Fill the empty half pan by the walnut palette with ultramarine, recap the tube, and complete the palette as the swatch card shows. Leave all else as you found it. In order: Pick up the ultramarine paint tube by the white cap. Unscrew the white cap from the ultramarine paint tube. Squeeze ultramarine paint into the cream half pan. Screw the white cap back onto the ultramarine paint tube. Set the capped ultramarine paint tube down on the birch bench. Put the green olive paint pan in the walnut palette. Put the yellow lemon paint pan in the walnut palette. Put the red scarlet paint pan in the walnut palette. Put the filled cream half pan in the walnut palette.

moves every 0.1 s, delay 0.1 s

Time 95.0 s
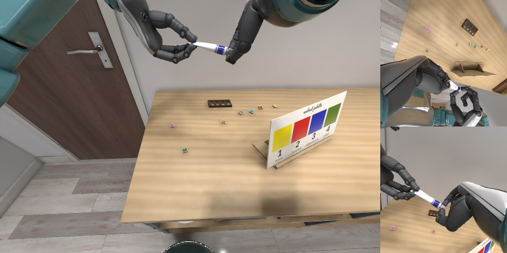C547 R521524323472590533530475592001t518535606i518557608m506545563e597508279 L500519328596511474512401502000t515459623i523448625m507448624e411523297 E503547

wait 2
Lt502480491
L500500500t501490496i499505498m499505497
Lt500501500i500499500m500499500
L499500500
Lt500501500i500498500m500498500
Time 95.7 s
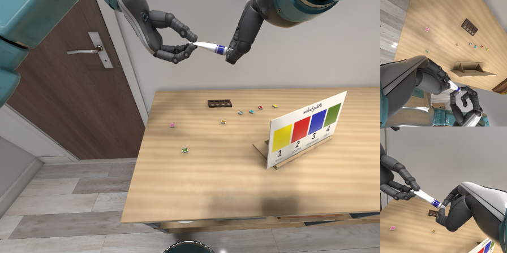C547 R520524323472590533530475592001t518535606i518557608m506545563e597508279 L500519328596511474512401502000t515461624i523447625m506447624e411523297 E503547

Lt500501500i500498500m500498500
L500500500503501499500t500503500i500496500m500497500e497497498
L500500501521503494500t500510500i500489500m500490500
Rt501515493i504484488 L500500500541504489500t500514500i500486500m500486500
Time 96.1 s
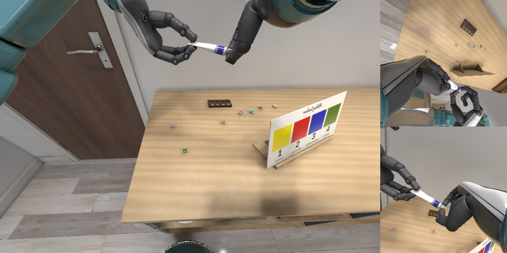C547 R520524323472590533530475592001t518535606i518557608m506545563e597508279 L500519328596511473508401490007t515464624i523442625m506443624e408523296 E503547

L499501500552505486500t500511501m500488501
L499500500554506485500t500507501
L499499500553506486500e471528484
L500499499553506486500t500501500i501499500m500499500
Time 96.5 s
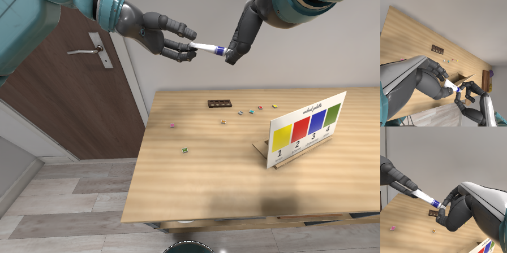C547 R520524323472590533530475592001t518535607i518557608m506545563e597508279 L500519329596511474489429430030t515476625i523431625m506431625e398531292 E503547

L500500499553506485500
L500500500552506485500
L499500500547505487500
L500500500541505488500e510546498
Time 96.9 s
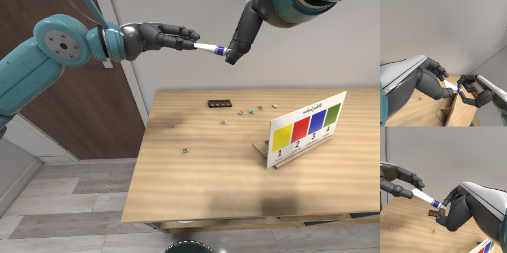C547 R520524323472590533530475592001t518535607i518557608m506545563e597508279 L500519328596512474473509404031t515476624i524430625m506430625e390549286 E503547

L501500501538505489500e528562502
L501501502537504489500e548573503
L500501502537504489500e565572500
L499501501539505489500t500495500i500504500m500505500e577559499
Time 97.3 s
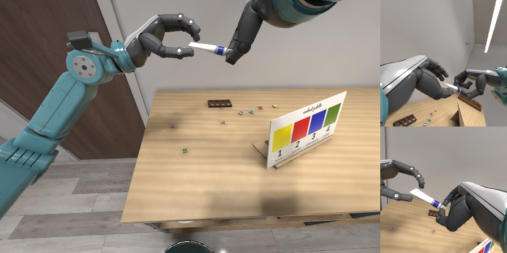C547 R520524323472590533530475592001t518535607i518557608m506545563e597508279 L500519328596511474472556422031t515476624i524430625m506430625e401569286 E503547

L500501501543505488500
L501501500546506487500t500495500i500504500m500505500
L501501499550507487500t500496500i500504500m500505500e546491515
L501500499548506487500t500496500i500504500m500505500e528478519
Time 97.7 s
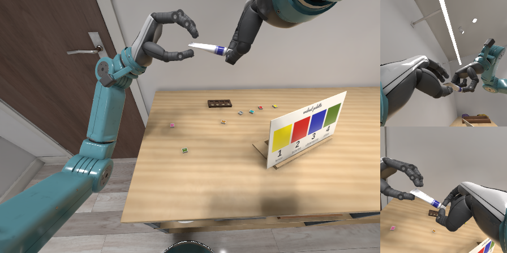C547 R520524323472590533530475592001t518535607i518557608m506545563e597508279 L499519328596511474484597483020t515471624i524435625m506436625e434584288 E503547

L501499499530504492500t500496500i500504500m500505500
L502499499511501497500t500496500i500504500m500505500
L502499499502500500500t500496500i500504500m500505500
Lt500496500i500504500m500505500
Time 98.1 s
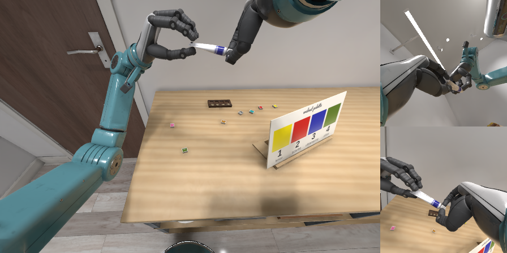C547 R520524323472590534530475592001t518535607i518557608m506545563e597508279 L500519328596510474492599510010t515466624i524440625m506442625e438580292 E503547

Lt500496500i500504500m500505500
Lt500495500i500505500m500505500
Lt500495500i500505500m500504500
L500500500495500501500t500497500i500505500
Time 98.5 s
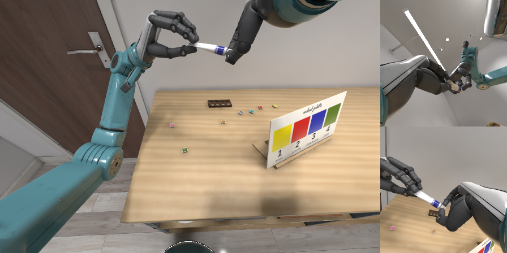C547 R520524323472590533530475592001t518535607i518557608m506545563e597508279 L500519328596511474492599510000t516462625i524445625m507447626e438580292 E503547

L500500500476498507500i499501500
L500501500458495512500t500493498i499501499m500504498
L500501500452494512500t501488495i498503498m499506496
L500500500454494511500t501486494i499504498m499507496
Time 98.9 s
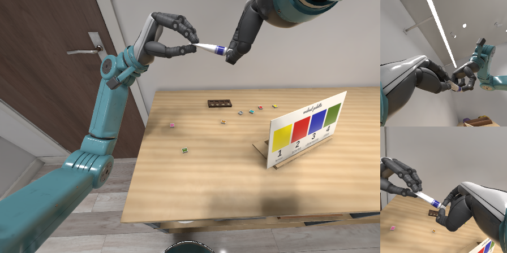C547 R521524323472590533530475592001t518535607i518557608m506545563e597508279 L500519328596512474479590461000t515461625i524447625m507448626e425584287 E503547

L500500499457495510500t501487495m499507496
L500499499461496510500i499505498m499508496
L500499499463496509500t501487496
L500499500463496509500
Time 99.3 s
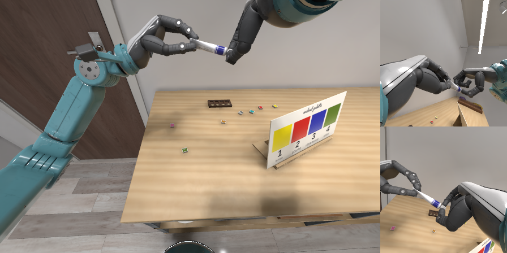C547 R521524323472590533530475592001t518535607i518557608m506545563e597508279 L500519328596512474472555422000t515460624i523447625m506448625e407575286 E503547

L500500500462496509500
L500500500461496510500
L500499500456495512500
L500499501450494514500
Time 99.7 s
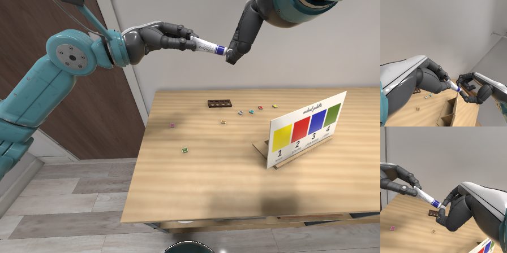C547 R521524323472590533530475592001t518535607i518557608m506545563e597508279 L500519328596511473473501404000t515460624i523447625m506448625e395557287 E503547

L500499501447493514500
L500500500446494514500
L501500500446494514500
L501500500446494515500
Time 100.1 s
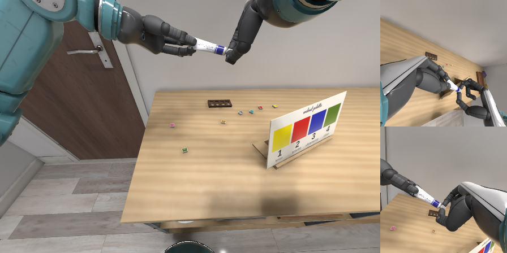C547 R520524323472590533530475592001t518535607i518557608m506545563e597508279 L500519328596510474491422438000t515460624i523447625m506448625e402538294 E503547

L501500499447494515500
R500500500500499500500 L500499499450495514500t500489496i499504499m500506498e529471510
L500499500467497509500t500496499i500502500m500502499
L499499501487499504500t500501500i500499500m500499500
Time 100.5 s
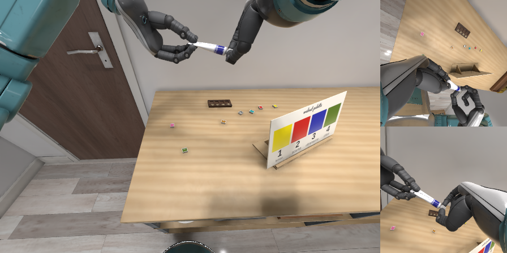C547 R520524323472590533529475592001t518535607i518557608m506545563e597508279 L500519328596511474511401500000t515460624i523446625m506448626e413527298 E503547

Lt500501500
L499500500500500500500t500502500i500498500m500498500
Lt500502500i500497500
L500500501502500499500t500505500i500495500m500494500
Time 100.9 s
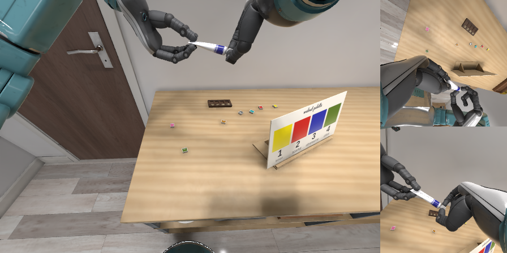C547 R520524323472590533529475592001t518535607i518557608m506545563e597508279 L500519328596511473512401502002t515462625i523445625m506446626e413527299 E503547

L500500501519502494500t500510500i500489500m500489500
L500500500540504489500t500512499i500486500m500486499
L499500500551505487500t500510500i500490501m500489500
L499500500553506486500i500495500
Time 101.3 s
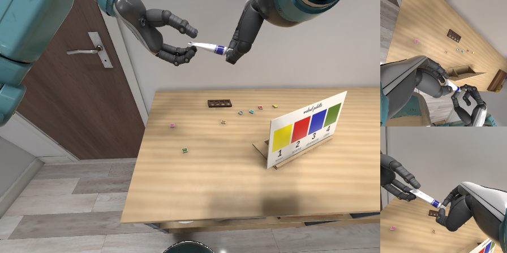C547 R520524323472590533529475592001t518535607i518557608m506545563e597508279 L500519328596511474501406465024t515472624i523433625m506434625e408530297 E503547

L500500500553506486500e472531484
L500500500552506485500
L499500499552506485500
L499501500551506486500
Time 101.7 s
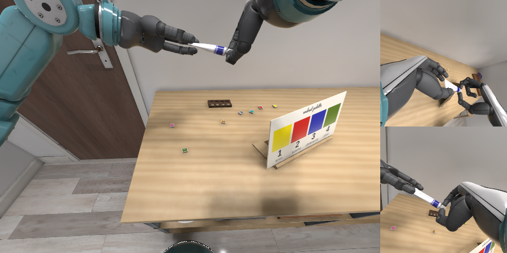C547 R520524323472590533529475592001t518535607i518557608m506545563e597509279 L500519328596511473478469407032t515477625i523430625m506430626e395548289 E503547

L500500500547505487500e496536489
L500500500542505488500
L500500500539505489500e517542497
L501501502536504489500
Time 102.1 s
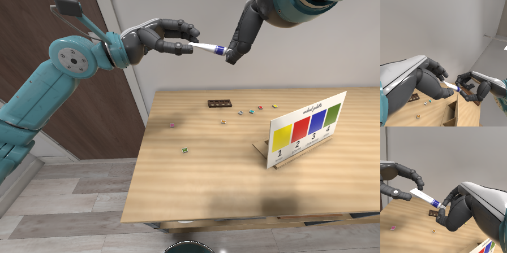C547 R520524323472590533529475592001t518535607i518557608m506545563e597509279 L499519328596512473471535411032t515477625i523430625m506430626e397564286 E503547

L501501502535504490500
L500501501536504490500
L500501500540505489500
L500501500543505488500
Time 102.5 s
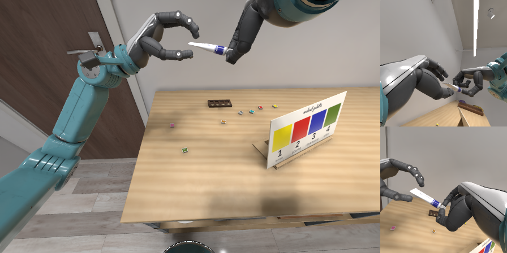C547 R520524323472590533529475592001t518535607i518557608m506545563e597508279 L499519328596511473475579444032t515477625i523430625m506430626e417582286 E503547

L501500500547505487500e556504511
L501500500550505487500
L501499499536504491500
L501500499516502496500
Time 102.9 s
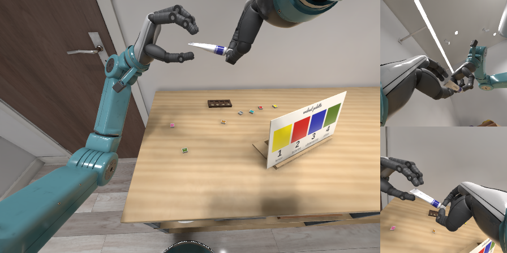C547 R520524323472590533529475592001t518535607i518557608m506545563e597508279 L499519328596510474489599499032t515477625i523430625m506430626e434583290 E503547

hold
hold
hold
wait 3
L503500500t500493500i500504501m500505500
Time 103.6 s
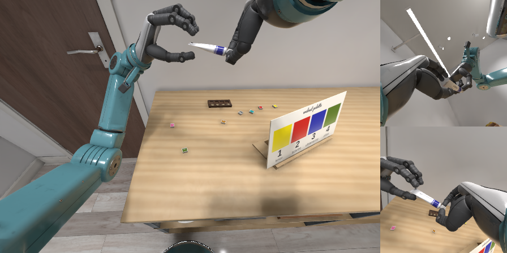C547 R520524323472590533529475592001t518535607i518557608m506545563e597509279 L499519328596510474491599506032t515477625i523430625m506430626e437580291 E503547

L506500499500500501500
L510501497i500505500m500506500
L513501496500500502500t500496499m500502499
L514501496t500499500i500503500m500502500e501499501
